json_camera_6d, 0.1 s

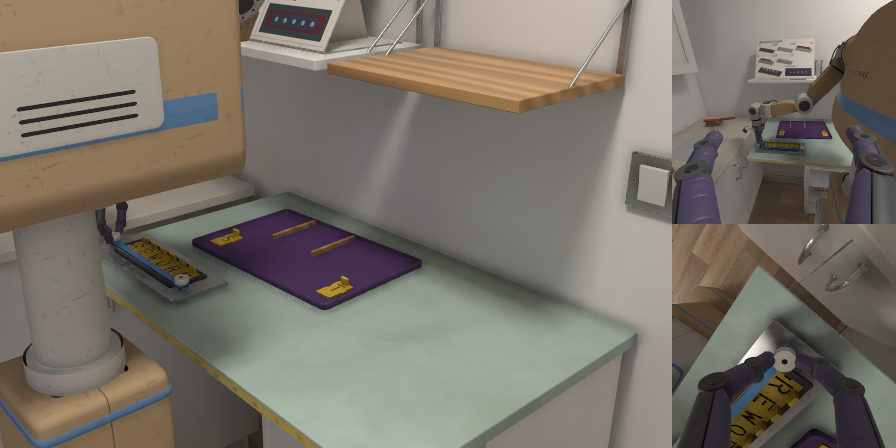R -444 19 1521, 1 93 36, 22 -35 91, 18, tips 0 -17 145, 0 18 146. L -682 -171 902, 67 -21 71, 75 23 -63, 126, tips 0 75 146, 0 -74 147. Base. Camera 614, -1 -93 -37
{"right": {"position": [-0.444, 0.019, 1.521], "rotation": [-0.976, -0.073, 0.205, 0.218, -0.354, 0.909], "gripper": 0.018, "thumb": [0.000, -0.017, 0.145], "index": [0.000, 0.018, 0.146]}, "left": {"position": [-0.682, -0.171, 0.902], "rotation": [0.028, -0.950, -0.310, 0.745, 0.227, -0.627], "gripper": 0.126, "thumb": [0.000, 0.075, 0.146], "index": [0.000, -0.074, 0.147]}, "base": [0.000, 0.000, 0.000]}

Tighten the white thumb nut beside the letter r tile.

{"right": {"position": [-0.444, 0.018, 1.520], "rotation": [-0.928, -0.130, 0.351, 0.374, -0.338, 0.864], "gripper": 0.003, "thumb": [0.000, 0.002, 0.137], "index": [0.000, -0.012, 0.132]}, "left": {"position": [-0.682, -0.171, 0.901], "rotation": [0.027, -0.951, -0.309, 0.745, 0.225, -0.628], "gripper": 0.126, "thumb": [0.000, 0.075, 0.146], "index": [0.000, -0.074, 0.147]}, "base": [0.000, 0.000, 0.000]}
